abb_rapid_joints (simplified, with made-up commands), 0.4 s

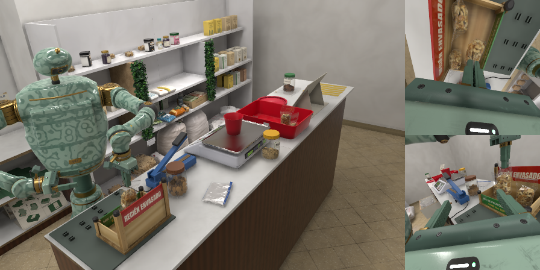R joints 88 38 -128 107 46 42 1, 389 -2 208, 10 99 -4, 100 -10 1, 100. L joints 86 28 -81 70 123 -116 20, 550 195 221, 0 -1 -100, -87 -50 1, 2. Torso joints 530. Base. Camera 1659 105 942, -84 32 -44, 38 92 -5
T_ROB_R: MoveAbsJ [87.6,38.4,-128.3,106.9,46.3,42.1,0.8], v10, fine, tool0;
T_ROB_R: g_MoveTo 99.7;
T_ROB_L: MoveAbsJ [86.1,28.1,-81.2,69.8,122.6,-115.7,19.6], v10, fine, tool0;
T_ROB_L: g_MoveTo 1.8;
Set_torso [530.2];
Set_base [0.0,0.0,0.0];

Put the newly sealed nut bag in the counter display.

T_ROB_L: MoveAbsJ [78.9,26.1,-79.7,63.0,112.7,-108.0,10.4], v200, fine, tool0;
T_ROB_L: g_MoveTo 0.0;
Set_base [0.1,-0.1,0.0];
